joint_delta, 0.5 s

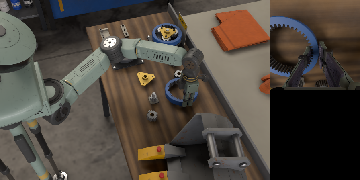R joints -33 100 79 80 78 99 -43, 794 -102 33, -2 -8 -100, -12 -99 9, 18. Torso joints 571. Base. Camera 285 -807 1181, 21 58 -79, 94 -35 0

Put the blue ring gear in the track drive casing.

R413426364429353481599483 T499 B500500500
